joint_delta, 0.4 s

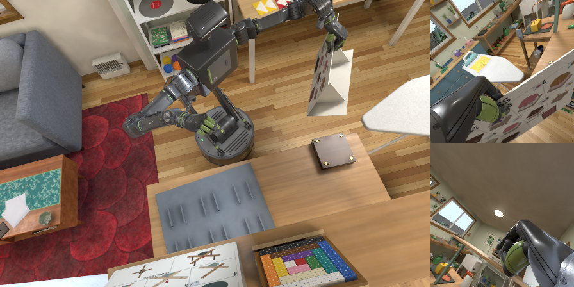R joints 145 88 -107 119 53 -25 50, 478 -330 1381, 90 25 -35, 34 8 94, 0, tips 21 44 80, 17 48 125, 6 44 74, -10 40 67, -22 38 60. L joints 105 59 -61 92 72 -104 52, 507 362 1228, 6 -13 -99, -91 -41 0, 0, tips 16 -35 124, 22 -48 125, 5 -47 125, -12 -46 121, -28 -48 109. Torso joints 412. Base. Camera 842 -559 2226, -37 19 -91, 70 70 -14

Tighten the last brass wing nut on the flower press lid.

R500500500500500500499500t500500499i500499500m500500500r500500500l500500500 L514485514467517507437500t500476490i497514493m500508495r501502500l500500501 B500500500
